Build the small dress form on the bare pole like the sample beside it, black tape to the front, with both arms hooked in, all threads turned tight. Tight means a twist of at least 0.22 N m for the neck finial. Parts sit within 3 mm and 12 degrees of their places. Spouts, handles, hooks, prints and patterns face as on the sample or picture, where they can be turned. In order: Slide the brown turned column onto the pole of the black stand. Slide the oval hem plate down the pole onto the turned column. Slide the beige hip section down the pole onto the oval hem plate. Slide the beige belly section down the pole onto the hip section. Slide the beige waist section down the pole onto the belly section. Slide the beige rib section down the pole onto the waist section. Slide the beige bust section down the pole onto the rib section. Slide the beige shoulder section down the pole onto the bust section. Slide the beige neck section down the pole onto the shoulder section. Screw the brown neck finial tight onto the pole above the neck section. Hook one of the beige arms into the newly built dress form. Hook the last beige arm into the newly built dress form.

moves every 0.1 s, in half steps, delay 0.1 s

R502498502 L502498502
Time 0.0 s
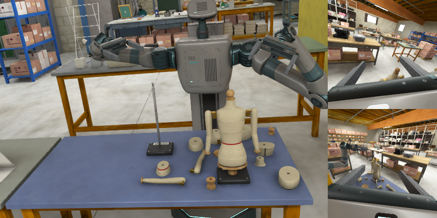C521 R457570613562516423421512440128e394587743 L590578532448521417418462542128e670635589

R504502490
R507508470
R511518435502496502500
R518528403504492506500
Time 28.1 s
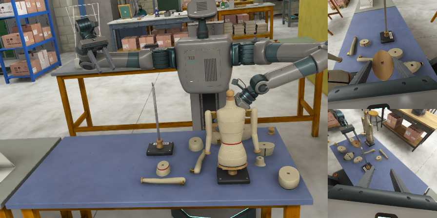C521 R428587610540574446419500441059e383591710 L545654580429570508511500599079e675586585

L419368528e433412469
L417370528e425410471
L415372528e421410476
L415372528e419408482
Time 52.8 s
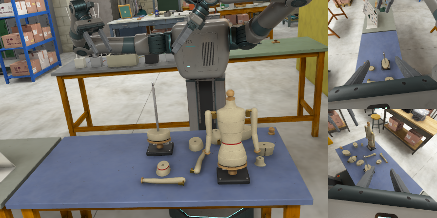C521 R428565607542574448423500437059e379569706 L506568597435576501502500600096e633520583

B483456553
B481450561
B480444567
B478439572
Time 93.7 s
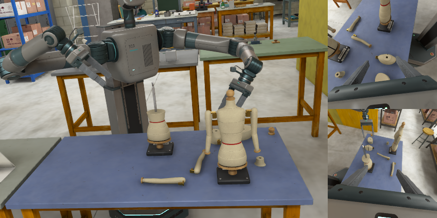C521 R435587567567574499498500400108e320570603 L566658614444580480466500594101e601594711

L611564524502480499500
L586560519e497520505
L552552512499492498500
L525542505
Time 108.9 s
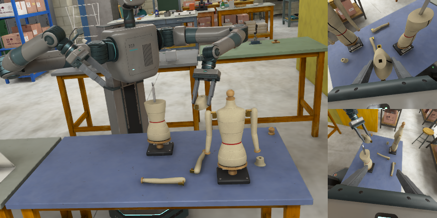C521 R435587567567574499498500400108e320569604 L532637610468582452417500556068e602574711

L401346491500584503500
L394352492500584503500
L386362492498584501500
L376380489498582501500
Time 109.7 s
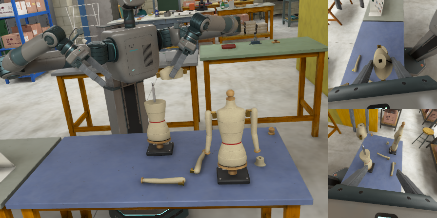C521 R435587566567574499498500400108e320569604 L497597605442581496492499600068e583559677

Re503506495 L407498486498524501500e431498430
L430504491498512501500
L452506493
L472504498
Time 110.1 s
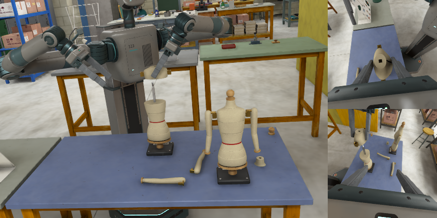C521 R435587566567574499498500400108e320569603 L480595602442581507510499599068e571558664

hold
hold
hold
hold
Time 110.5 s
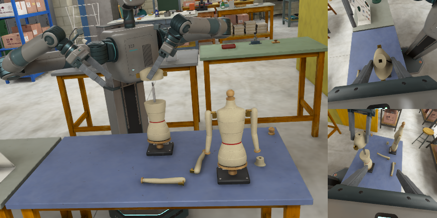C521 R435587566567574499498500400108e320570603 L477596601441581507511500599068e569558662

L500498503
L500502503
L500506503
L500510503
L501512502
L501514502
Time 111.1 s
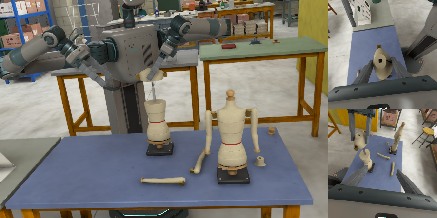C521 R435587566567574499498500400108e320570603 L477597601441581507511500599068e569559662

L501514502
L500514503
L501512504
hold
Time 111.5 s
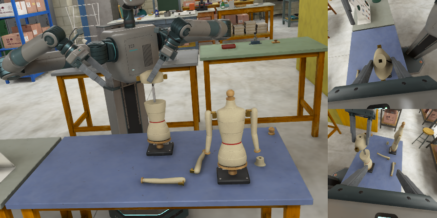C521 R435587566567574499498500400108e320570603 L477600601441581507511500599068e569560662

hold
L500498503
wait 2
L500508503
L500522503
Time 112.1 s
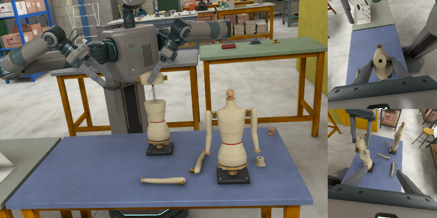C521 R435587566567574499498500400108e320570603 L477601601441581507511500599068e569561662

L501536504
L501544504
L501558504
L500572503
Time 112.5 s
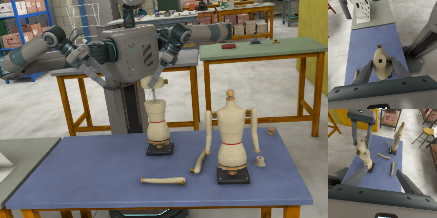C521 R435587566567574499498500400108e320570603 L477607601441581507511500599068e570564662

L500580503
L500580503
L500566503e500540497
L500550503e500526497
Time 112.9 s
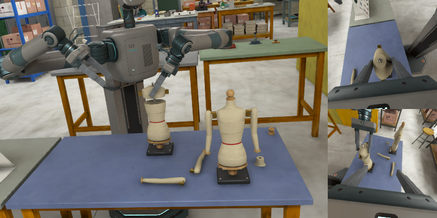C521 R435587566567574499498500400108e320570603 L477619601441581507511500599068e571571662

L500530503
hold
hold
hold
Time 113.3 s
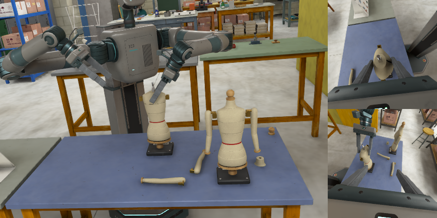C521 R435587566567574499498500400108e320570603 L477624601441581507511500599068e571575662

hold
L500498503500500500521
hold
hold
hold
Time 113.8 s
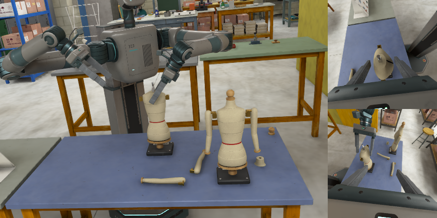C521 R435587566567574499498500400108e320570603 L477624601441581507511500599089e571575662

L508490504
L524474501
L550456494
L581444487500498500500
L610452475498488501500
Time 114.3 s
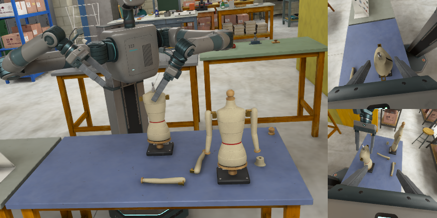C521 R435587566567574499498500400108e320570603 L481620600441581507511500599089e572573663

L637476464500472503500
L649506450500456506500
L656536440500440506500
L656558434498430507476e558534569
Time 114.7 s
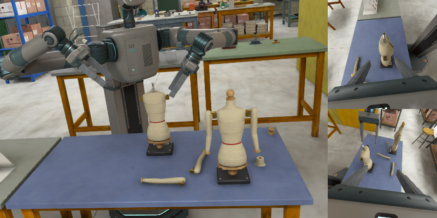C521 R435587566567574499498500400108e320570603 L502617594440580497496500600089e579572670

L654574431498426507500
L651582431495424507500
L651586431495422507500
L652588432495422507500
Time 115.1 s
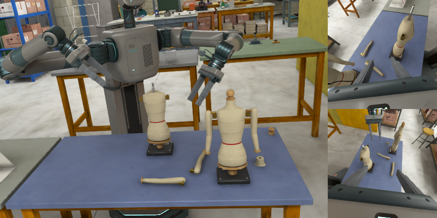C521 R435587566567574499498500400108e320570603 L525629583442577473457500590065e588578681

L655588432494422505500
L655588432494422505500
L656590434493422504500
L655590432493422504500e499530508
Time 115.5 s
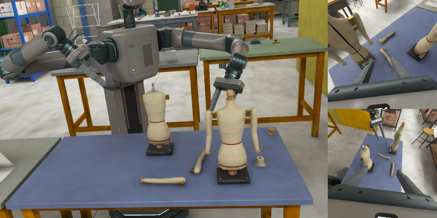C521 R435587566567574499498500400108e320570603 L550643571456574450424499565065e592585689

L656590434491422502500
L647588436490426501500
L633584443490434501500
L609580450492446499500
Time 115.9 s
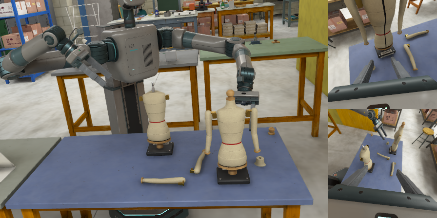C521 R435587566567574499498500400108e320570604 L574657561479572433404499529065e592590690

L585572458494462500500
L558560467496476498500
L532548476499486498500
L514532486
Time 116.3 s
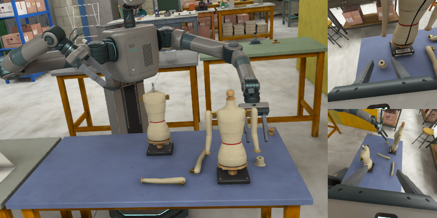C521 R435587566567574499498500400108e320570604 L587669554493570429400500509065e588597685

hold
hold
L498500501
hold
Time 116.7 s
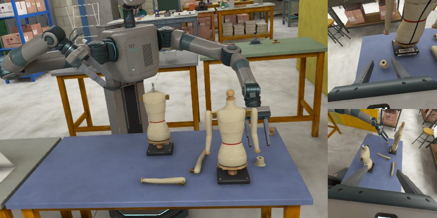C521 R435587566567574499498500400108e320570604 L588672553495570429400500507065e585599682

hold
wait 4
L498518494
L497540487
L496562480
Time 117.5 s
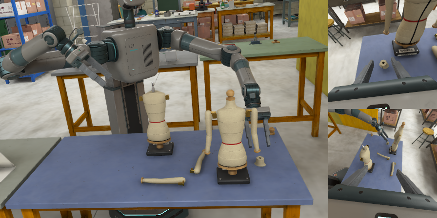C521 R435587567567574499498500400108e320570604 L588673552495570429400500507065e585600682

L496572477498498501500
L498564479
L497552484
L501532492
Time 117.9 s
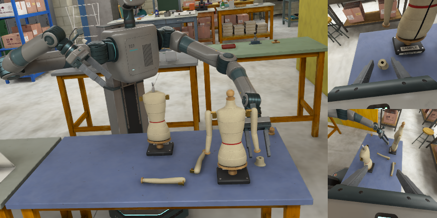C521 R435587566567574499498500400108e320570604 L588684548495570428400499507065e578608677

hold
hold
L498498501500500500464
hold
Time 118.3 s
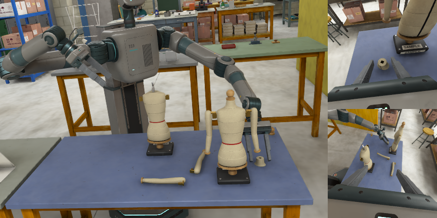C521 R435587566567574499498500400108e320570604 L588688547495569428400500506064e574612674

hold
hold
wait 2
L500474506
L498446504
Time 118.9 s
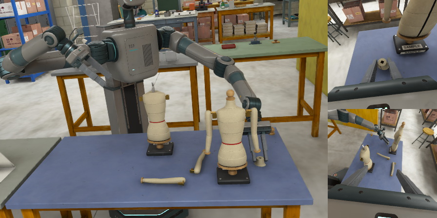C521 R435587566567574499498500400108e320570604 L588688547495570428400500506038e573612674

L491406508
L478378514500498500500
L458362525500496500500
L439358533500492500500
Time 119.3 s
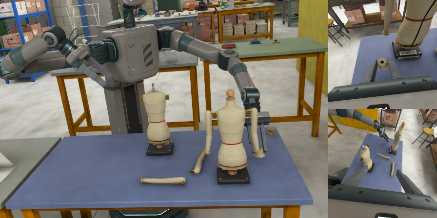C521 R435587566567574499498500400108e320570604 L586674547496569428400500506038e579603677

L418362543500488500500
L403366550501486502500
L390372556501484502500
L383378559501482502500e514428514
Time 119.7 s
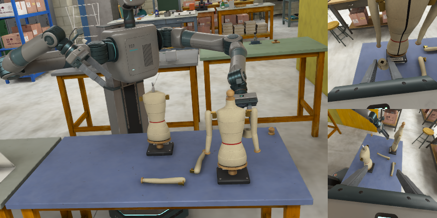C521 R435587566567574499498500400108e320570604 L574652553501569428400500499038e588585682

L378380560500482500500e504438502
L377382562498480501500e495440491
L376382560498480501500e486440480
L374384561500480500500e477434470
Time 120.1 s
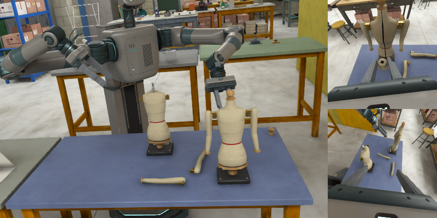C521 R435587566567574499498500400108e320570604 L555634562508570429401500489038e590574685

L374384561500482500500e468428462
L374386561500482500500e454418452
L372388563500482500500
L371388564500482500500
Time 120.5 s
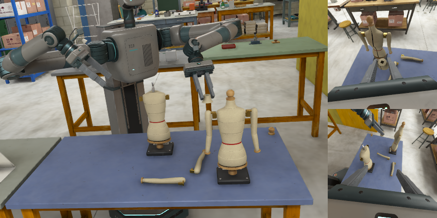C521 R435587566567574499498500400108e320570604 L535616572515569429402500479038e586563680

L368394567503482500500
L365402569503480500500e412410433
L359416572503480500500e394412427
L353432574502482499500e382420424
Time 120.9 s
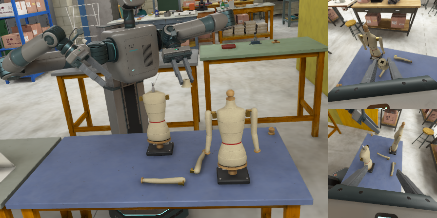C521 R435587566567574499498500400108e320570603 L515600581522569431405500469038e576550671

L356452571500484500500e379436427
L365472566500486500500
L384490558
L403502550
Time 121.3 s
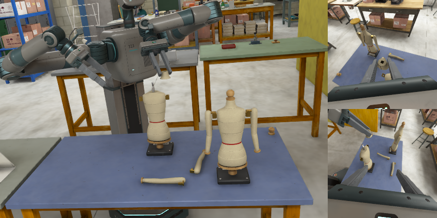C521 R435587566567574499498500400108e320570603 L493593592528569433408500461038e558538660

L427508538e429484468
L448508528e445478481
L469504519e461480491
hold
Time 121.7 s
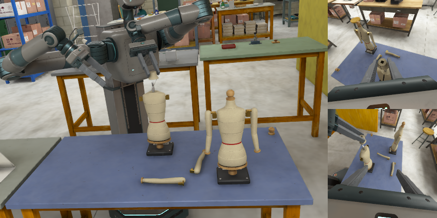C521 R435587566567574499498500400108e320570603 L481594597529569434408500460038e545535654

L494500508
hold
L500498503500500500500
L500498503
hold
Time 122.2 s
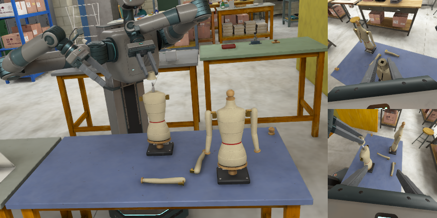C521 R435587566567574499498500400108e320570603 L480594598529569434408500460038e543533653

L500502503
L500506503
L501512504
L501514504
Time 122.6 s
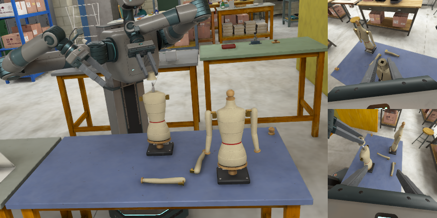C521 R435587566567574499498500400108e320570603 L479595598529569434408500460038e543533653

L500514503
L500514503
L500514503
L500514503
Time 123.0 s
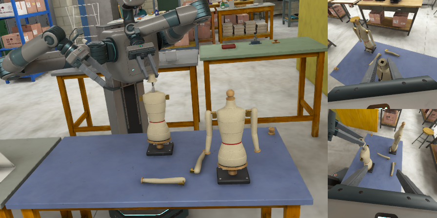C521 R435587566567574499498500400108e320570603 L479597598529569434408500460038e543535652

hold
hold
hold
L501498504
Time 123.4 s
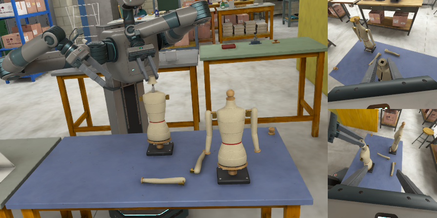C521 R435587566567574499498500400108e320570603 L479599598529569434408500460038e543536652

hold
hold
hold
hold
L503498503
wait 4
L501510504
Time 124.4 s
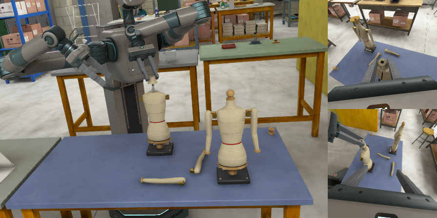C521 R435587566567574499498500400108e320570603 L480599598529569434408500460038e543536652

L501522504
L501536504
L500542503
L500540503
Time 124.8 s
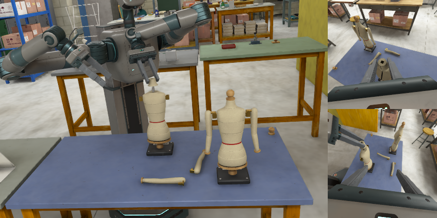C521 R435587566567574499498500400108e320570603 L480603598529569434408500460038e543538651

L500536503
L501526504
L501520504
hold
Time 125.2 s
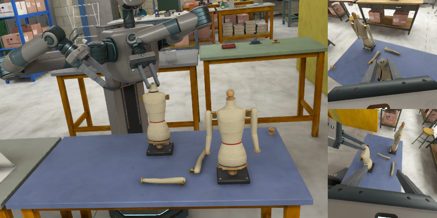C521 R435587566567574499498500400108e320570603 L480608598529569434408500460038e543542650

hold
hold
hold
L500498503500500500523
hold
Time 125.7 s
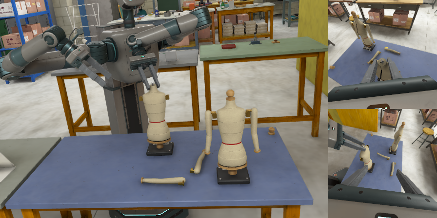C521 R435587566567574499498500400108e320570603 L480609598529569434408500460038e543543649

hold
hold
L496490514
L490476529
L489464549e486452512
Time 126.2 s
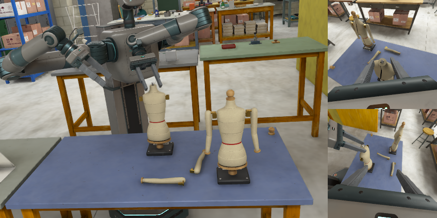C521 R435587566567574499498500400108e320570603 L480609598529569434408500460061e543543649

L496456566e488422526
L518462574501498502500e508426535
L551478570503496503500e543454542
L587504557507488505500
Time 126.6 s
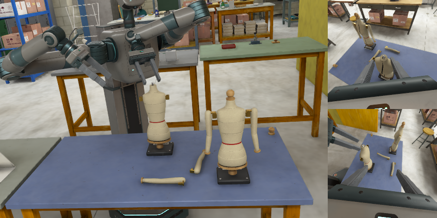C521 R435587566567574499498500400108e320570603 L479604607529569434408500460061e541533652

L621530542512478505500
L638548530516470507493
L644558522519462510500e606548552
L645564517520460512500e604552556
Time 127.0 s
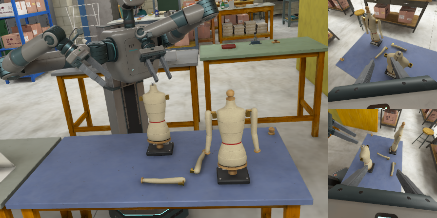C521 R435587566567574499498500400108e320570603 L495606614532573440412499452053e555534659

L645566514519458513500e600556560
L644566512519458516500e597560565
L644566512519456516500e595560569
L644566512517456517500e586560571
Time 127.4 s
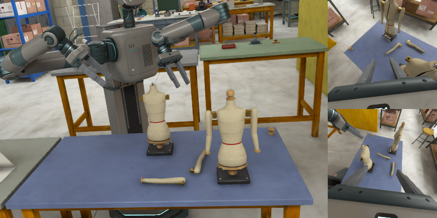C521 R435587566567574499498500400108e320570603 L517617616538581456425499434054e571543669

L642566511515456518500e579560572
L641566512513456518500e572558573
L641566512513458518500
L640566511511458519500
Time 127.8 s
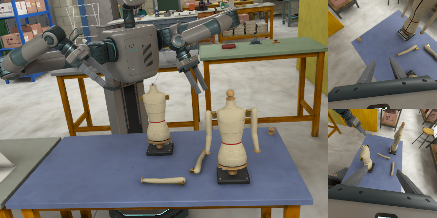C521 R435587566567574499498500400108e320570603 L540627617538589473443500418054e584552680

L640566511511458522500
L638564509508456522500
L638564509508456522500
L637564508505458522500
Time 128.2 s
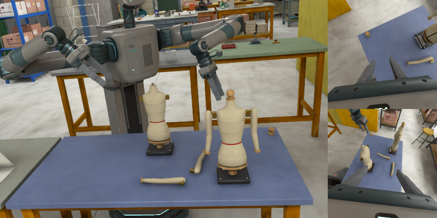C521 R435587566567574499498500400108e320570603 L562638618532594488464500407054e593561692

L637564508504458523500e526546546
L636564506504458523500
L636564506501458523500
L636564503501456523500
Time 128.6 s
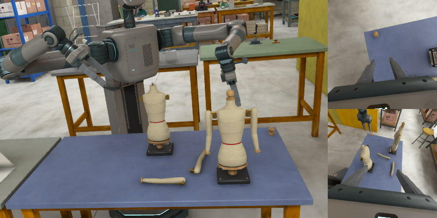C521 R435587566567574499498500400108e320570603 L583648619521598497486500401054e598569700

L634566505498456523500
L630568503497460521500
L625570502495464519500
L611570501496470514500
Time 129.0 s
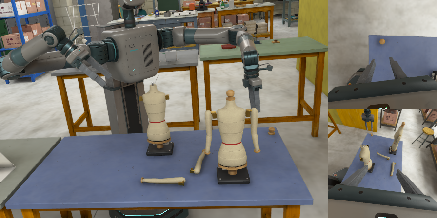C521 R435587566567574499498500400108e320570604 L604659619508600501510501401054e599577702

L592566501496478511500
L565560500
L537548500
L517536501499498498500
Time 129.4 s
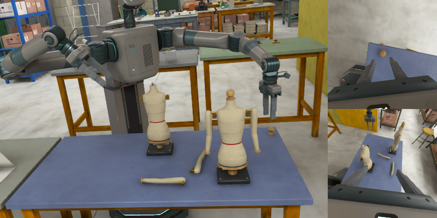C521 R435587566567574499498500400108e320570604 L620670619500600501524501403054e597585699

hold
hold
hold
hold
